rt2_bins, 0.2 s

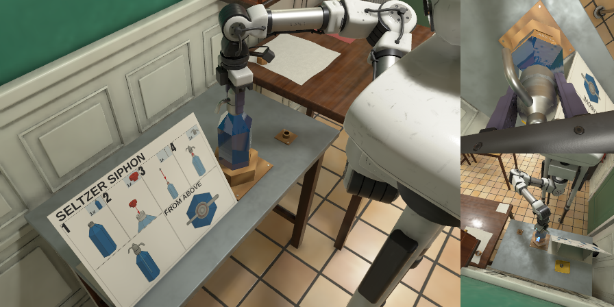R 640 8 1029, 0 0 -100, -95 32 0, 45. Base. Camera 72 531 1632, 52 -46 -72, -67 -74 -1

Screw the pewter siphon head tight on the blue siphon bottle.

0 128 127 128 128 128 129 109 128 128 128
